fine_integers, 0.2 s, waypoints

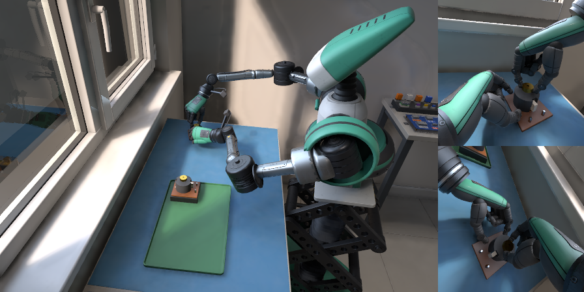R 623 -217 57, 1 -2 -100, 50 87 -1, 9, tips 14 31 124, 16 65 125, 7 44 71, -10 40 63, -21 39 56. L 605 -181 25, 40 -61 -69, -91 -33 -25, 24, tips 16 -19 124, 15 -74 126, 6 -44 74, -10 -40 66, -21 -39 60. Base. Camera 194 963 835, 21 -79 -58, -96 -29 4
62285,-21714,5688,8012,30230,-264,874,1417,3066,12391,1588,6499,12487,651,4382,7126,-972,4037,6326,-2097,3916,5643,60451,-18127,2522,21072,-16517,10992,2449,1640,-1934,12378,1533,-7410,12554,647,-4356,7399,-990,-4016,6618,-2099,-3885,5958,0,0,0

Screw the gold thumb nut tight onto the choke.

62285,-21714,5488,17505,25954,-136,0,1636,4029,12084,1637,5549,12203,658,4392,6644,-970,4038,5973,-2075,3958,5327,60400,-18096,1354,21243,-16749,10864,3815,40,-651,12255,1533,-7406,12552,646,-4391,7371,-1000,-4017,6528,-2071,-3874,5961,-24,-10,-3
